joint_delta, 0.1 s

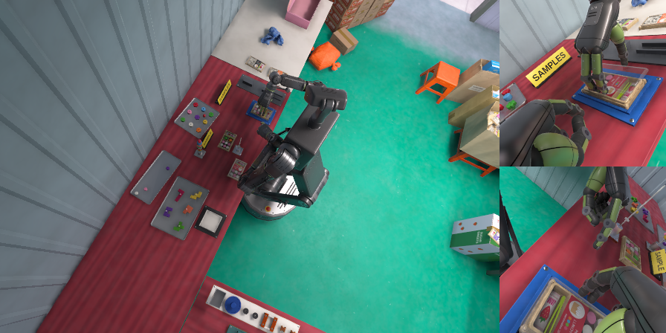R joints 12 43 -22 113 80 -87 -65, 331 -189 46, 0 2 -100, -16 99 1, 74, tips 15 2 124, 24 91 125, 6 91 125, -10 40 63, -22 39 57. L joints 18 24 -81 138 -12 -87 68, 232 -41 63, 2 -24 -97, -93 35 -10, 0, tips 32 -78 95, 28 -110 122, 6 -40 64, -10 -37 59, -22 -38 54. Torso joints 457. Base. Camera 52 843 1761, 7 -35 -93, -82 -55 14

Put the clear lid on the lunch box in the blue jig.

R494501500506499503502485t500503500i500499500m500499500r500500500l500500500 Lt501499500i500500500m500500500r500500500l500500500 B500500500
